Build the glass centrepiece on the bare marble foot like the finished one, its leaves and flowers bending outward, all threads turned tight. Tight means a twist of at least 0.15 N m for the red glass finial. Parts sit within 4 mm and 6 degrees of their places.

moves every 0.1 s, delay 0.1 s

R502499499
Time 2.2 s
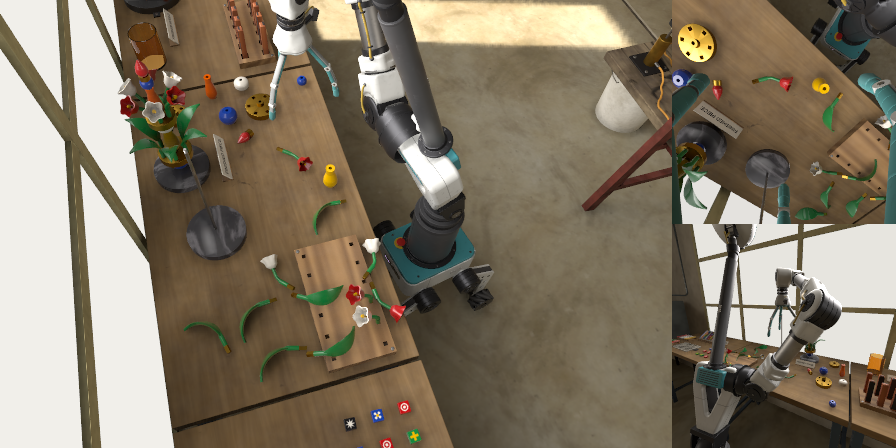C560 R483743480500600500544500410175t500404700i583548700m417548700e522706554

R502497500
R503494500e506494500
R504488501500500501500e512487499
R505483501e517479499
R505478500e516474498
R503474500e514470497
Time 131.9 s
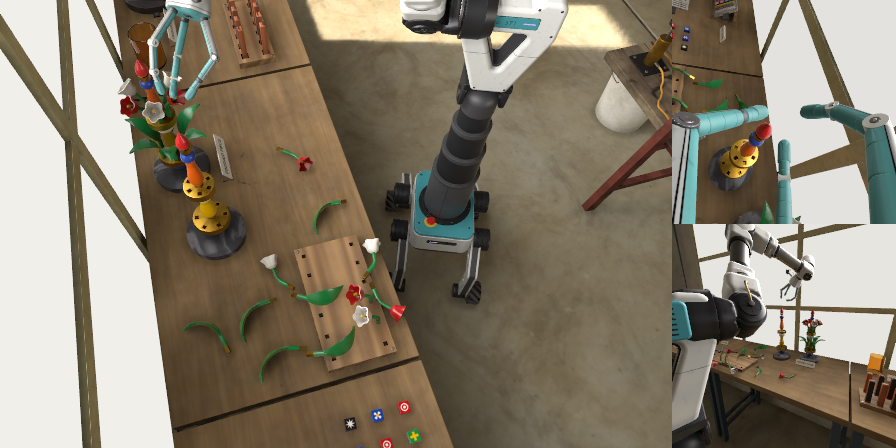C560 R429694433480558421403498523042t500473699i523514699m476514699e533634468

B509507500
B517512500
B524518500
B531522500
B537527500
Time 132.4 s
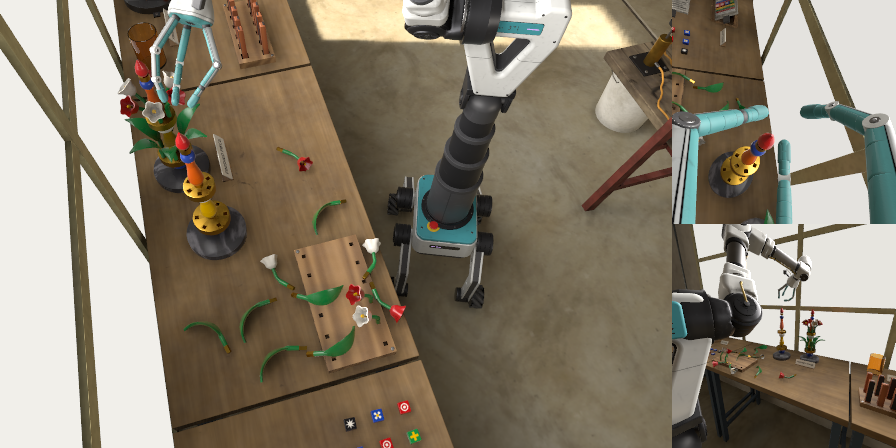C560 R431694428480558421403498523042t500473699i523514699m476514699e537633461

B542530500
B547533500
B551536500
B555539500
B558541500
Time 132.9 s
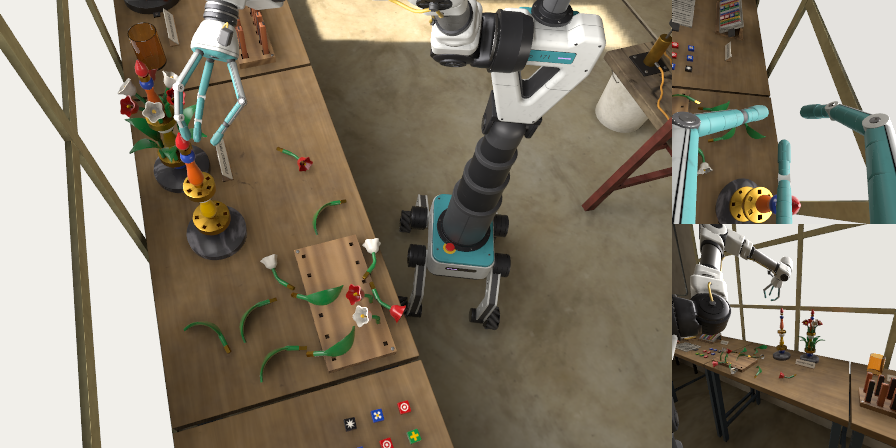C560 R444694405480558421403498523042t500473699i523514699m476514699e551633437

B560542499
B560542499
B560543500
B560542501
B558541500
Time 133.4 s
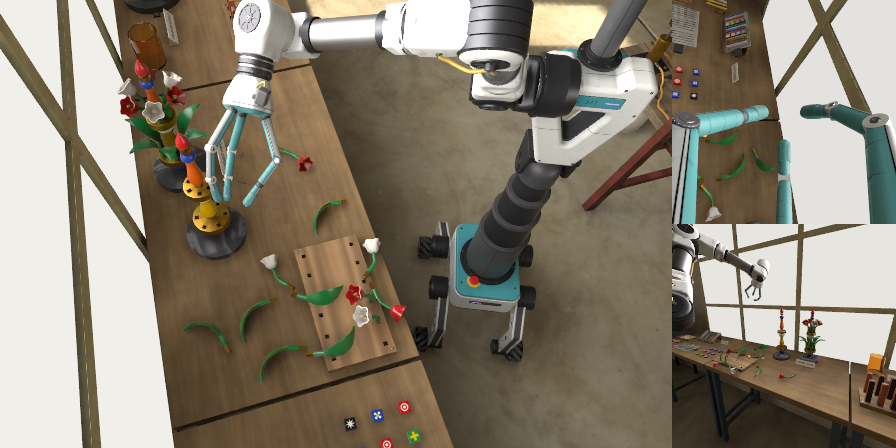C560 R463694369480558421403498523042t500473699i523514699m476514699e568633404

B555540500
B552538500
B549534500
B544531500
R500499502500500499500 B538527500
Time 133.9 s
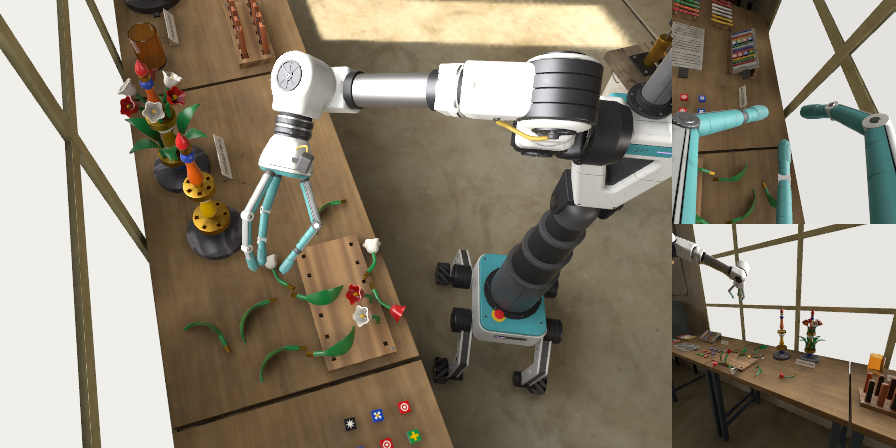C560 R480694339480558421403498523042t500473699i523514699m476514699e584633374

B532523500
R501498503 B526518500
B519514500
B512508500
B505504499
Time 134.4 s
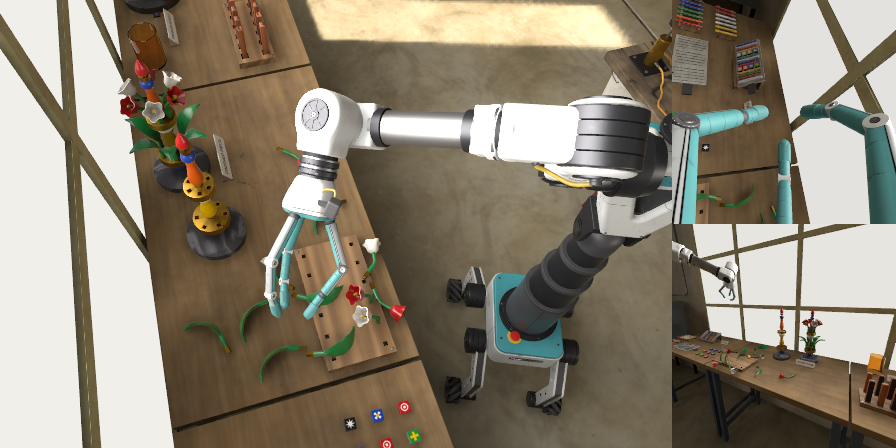C560 R489694321480559421403499523042t500473699i523514699m476514699e592634357

B506501496
B513501490
B524501482
B534502474
B544502466
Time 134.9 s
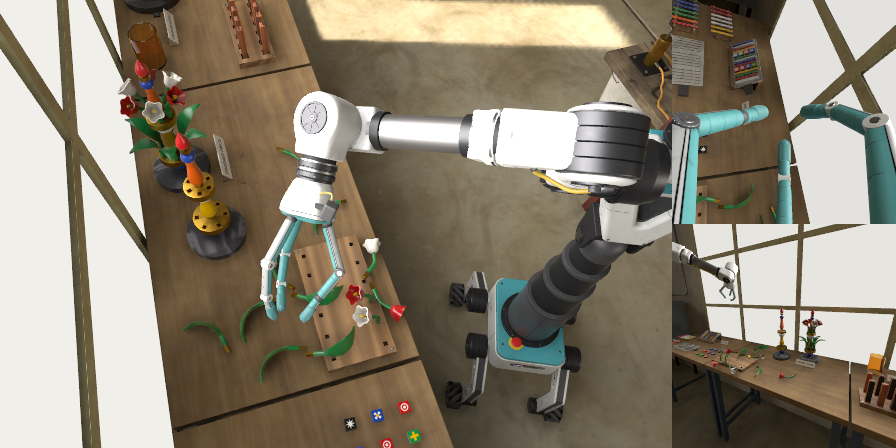C560 R487694321478558422403499526042t500473699i523514699m476514699e591634352

B553502460
B560502455
B565502451
B568502448
B571502446
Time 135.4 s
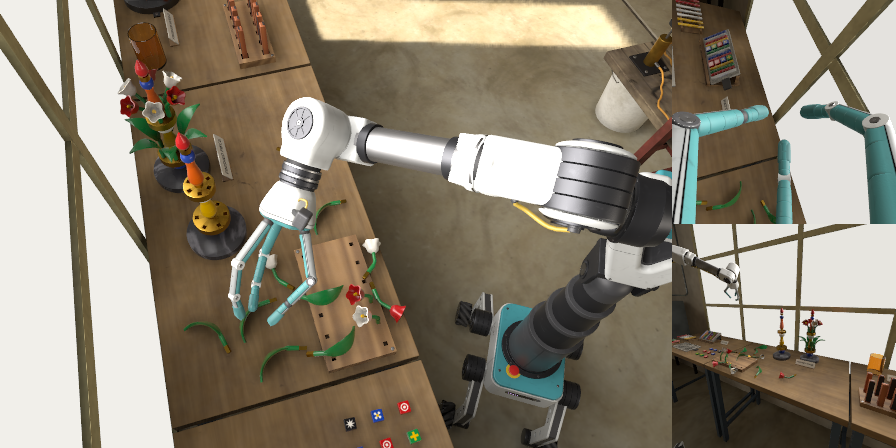C560 R474694321467558426408499540042t500473699i523514699m476514699e582634337

B572502446
B572502446
B569501448
B565501451
B559502455
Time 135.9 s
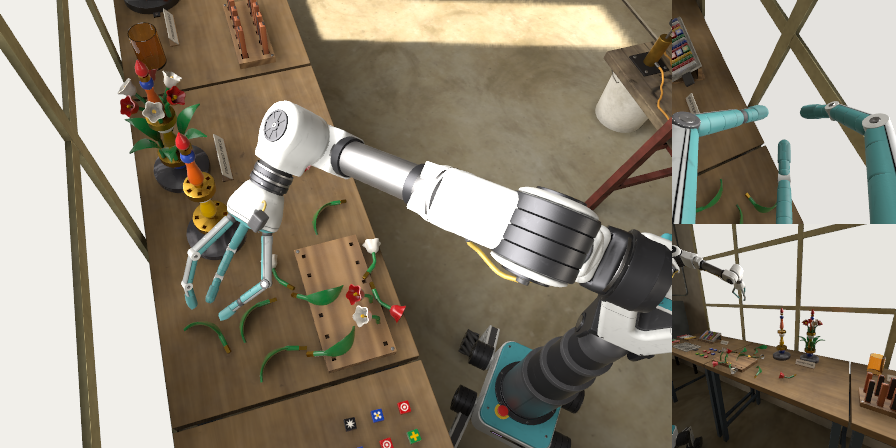C560 R456694325453559434418499557042t500473699i523514699m476514699e565634320

B553502460
B545502466
B536502473
B525502480
B515501488
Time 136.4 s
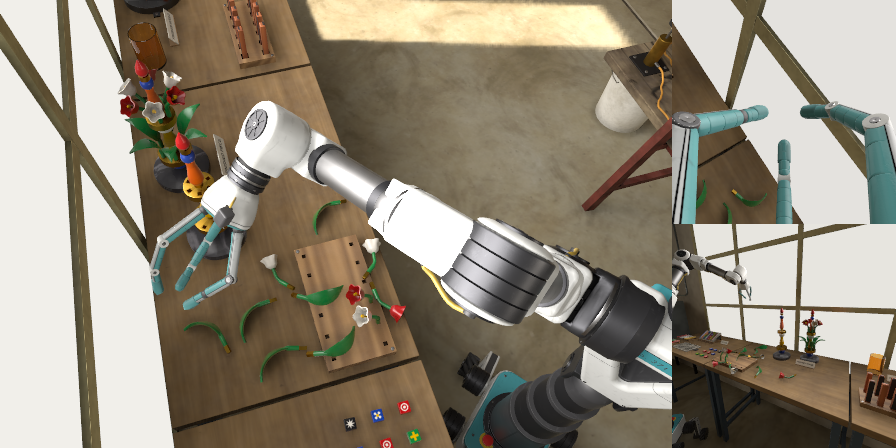C560 R444694329445559440426499567042t500473699i523514699m476514699e551634310

hold
hold
hold
hold
hold
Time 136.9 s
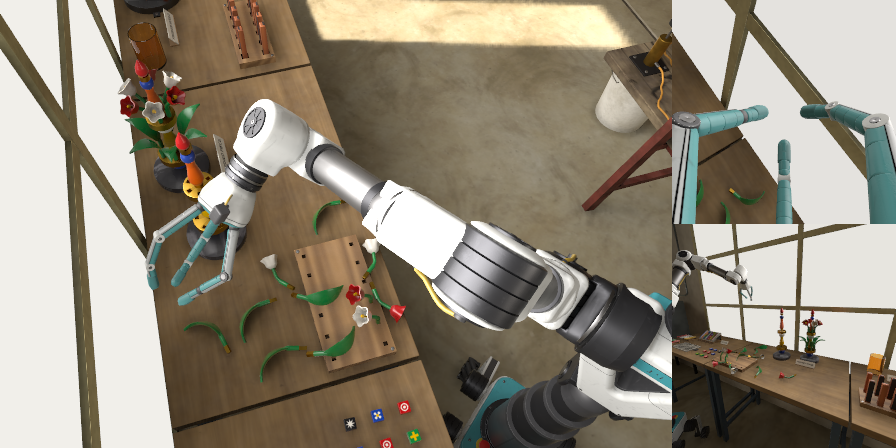C560 R442694331444558442428499569042t500473699i523514699m476514699e549633309

R502509495509493503500t500503500i497498500m503498500
R503519491517486505500t500504500i496497500
R501528483525479508500t500504500m503498500
R499531477528475508500t500501500i499499500
R498532473529473508500t500505499i493496498m507496498
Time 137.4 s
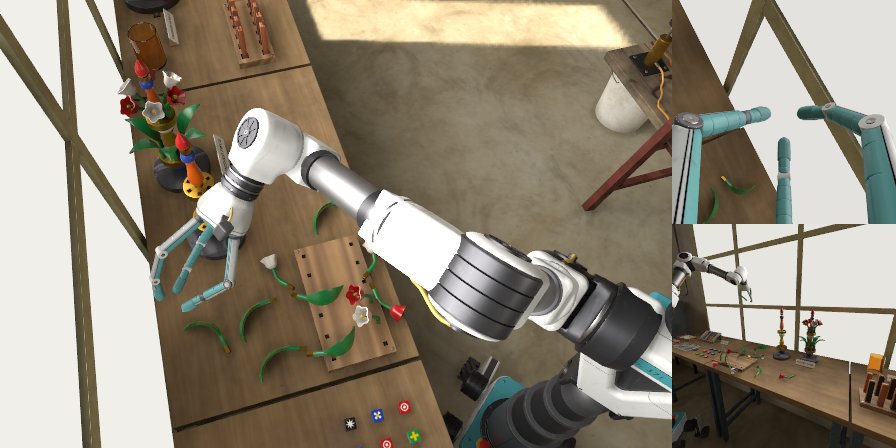C560 R443700328448565444420485558034t500477699i520512699m479512699e548636305

R498532472529471508500t500501500i499499500m501499500
R499533473528470507500t500503499i496497499m504498499
R500533475527469506500t500499501i503501501m498501501
R501533479526469505500t500499501i502501501
R502533482525468505500e491520483
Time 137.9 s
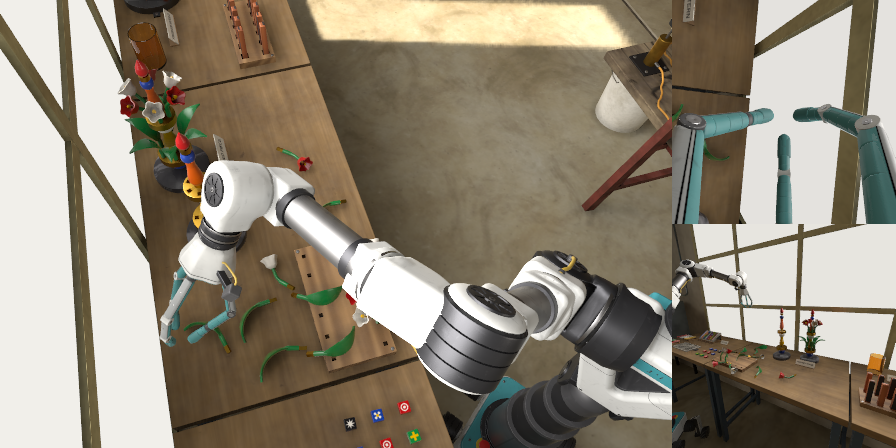C560 R442715318461581456408461508026t500480699i516509699m483510698e545645293

R503533483524467504500e492520484
R504534485523467503500e492520485
R505534486523466502500
R505535488522465501500
R506535489521465500500
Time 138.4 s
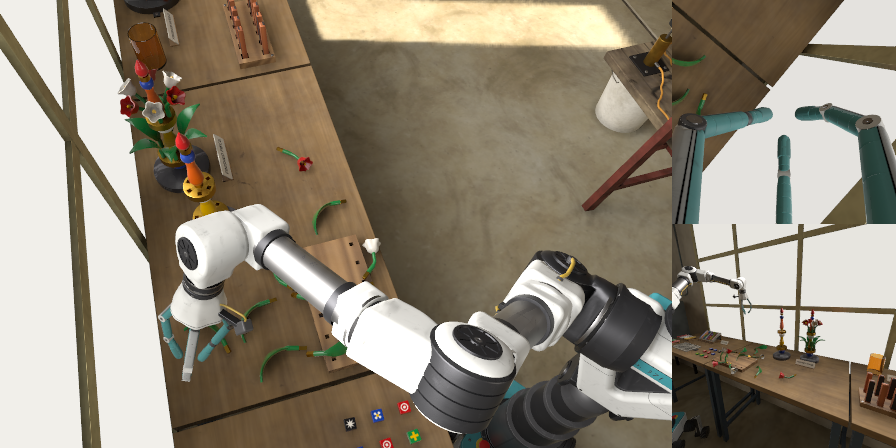C560 R443731311474592472421463452030t500478700i519510700m482511699e543653285

R507535490520464499500
R507535492519464497500
R507534494519464496500
R508535495518464495500e491522491
R508535496517463494500e492521492
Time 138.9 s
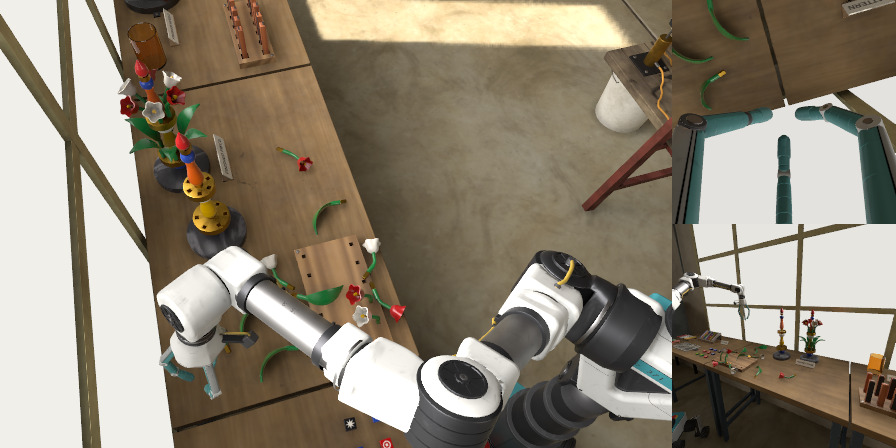C560 R446747309487599490458486410030t500478700i519510700m482511699e541662278

R509534497516463493500
R510535499515463492500
R509535500515463491500
R510535501514463490500
R510534503514463489500
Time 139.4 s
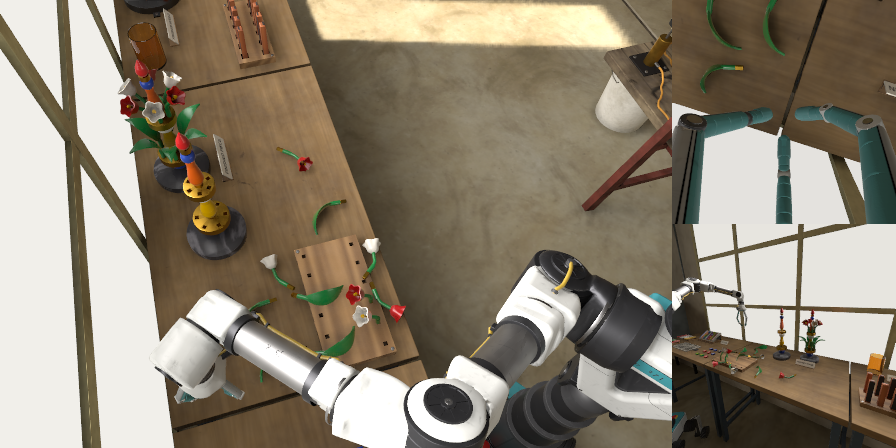C560 R450763309497599510511510401030t500478700i519510700m482511699e539671274

R511534504513463488500
R511534505512463486500e492523497
R512534506512463485500e491522498
R512534508511464484500
R512533509511465483500
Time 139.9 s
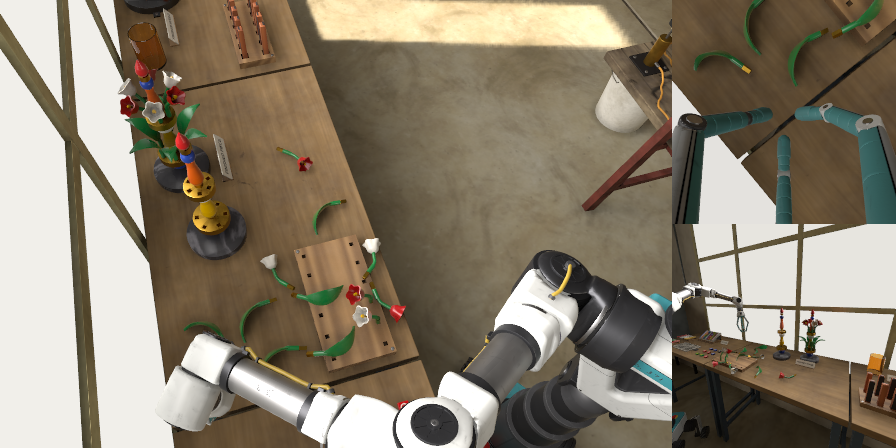C560 R454776311504596528559520422030t500478700i519510700m482511699e538680270

R512533510510465482500
R512532512510465481500
R513532514509466480500
R514530517509466479500
R515530518509467478500
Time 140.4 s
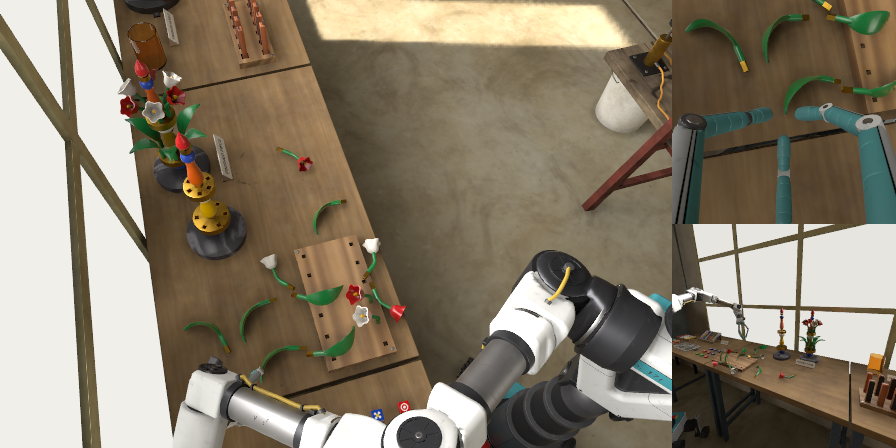C560 R459792317509587548595506471030t500478700i519510700m482511699e536689268

R513528518509467477500
R512526516508470477500
R509522514507473479500
R506514510504482486500
hold
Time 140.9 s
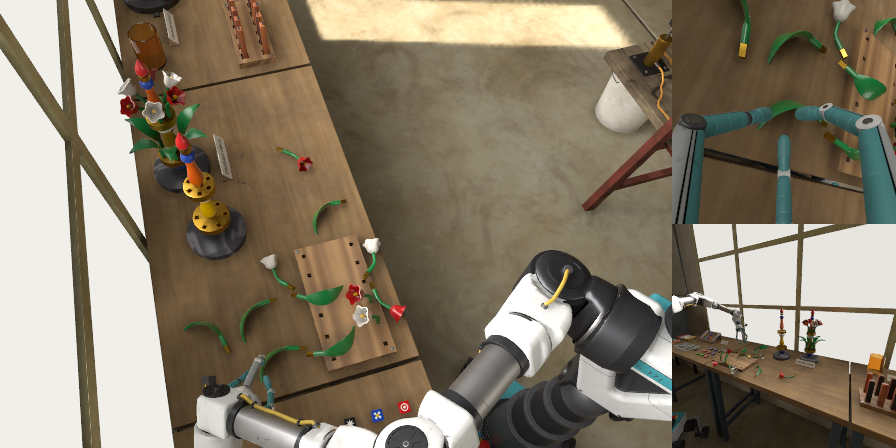C560 R464804325511577563595474515030t500478700i519510700m482511699e534699267

hold
hold
hold
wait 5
R502505506
R503511513501500500500
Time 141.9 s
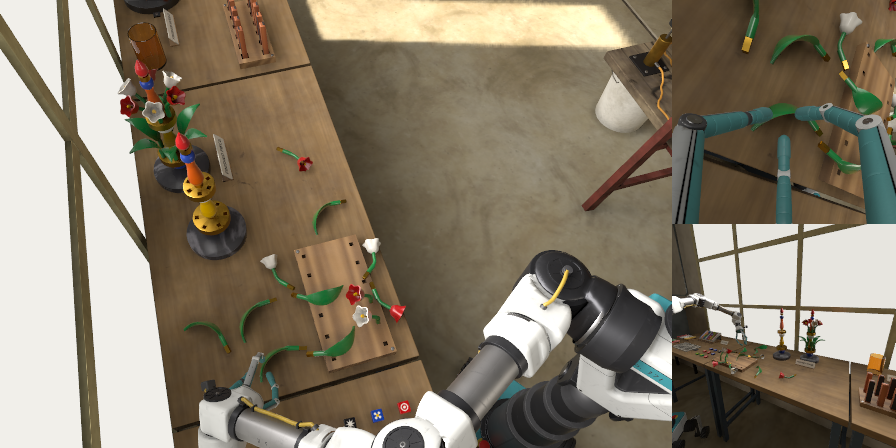C560 R464806327510575565592468522030t500478700i519510700m482511699e534700267

R504517518
R504518519
R504517516
R504514514
R503509509
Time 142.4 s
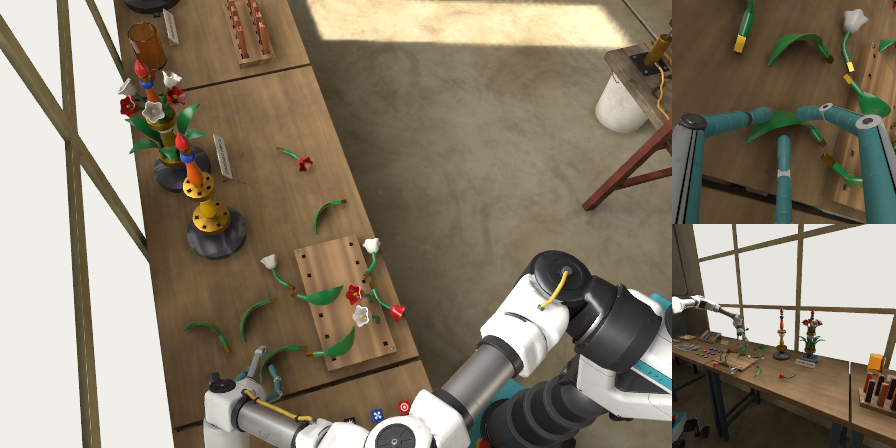C560 R465812333511574566592467522030t500478700i519510700m482511699e532704269

R502503505e493503507
hold
Rt500503500i497499500m501499501
Rt500505500i495498500m503498501
Rt500505500m504498500
